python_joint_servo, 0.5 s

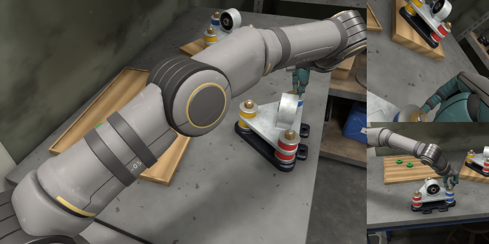R joints 27 62 -14 37 47 65 -69, 626 -241 97, 0 0 -100, 92 39 0, 6, tips 13 26 105, 13 52 105, 6 37 60. Torso joints 532. Base. Camera 12 -246 516, 66 34 -67, 41 -91 -6
arm.servo_j([0.469, 1.080, -0.245, 0.653, 0.818, 1.126, -1.199])
arm.gripper.move(0.006)
arm.move_thumb(0.013, 0.026, 0.105)
arm.move_index(0.013, 0.052, 0.105)
arm.move_middle(0.006, 0.037, 0.060)
torso.move(0.532)
base.move(0.000, 0.000, 0.000)

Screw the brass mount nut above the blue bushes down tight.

arm.servo_j([0.469, 1.078, -0.245, 0.656, 0.817, 1.126, -1.199])
arm.gripper.move(0.011)
arm.move_thumb(0.003, 0.024, 0.105)
arm.move_index(0.021, 0.055, 0.105)
arm.move_middle(0.006, 0.036, 0.059)
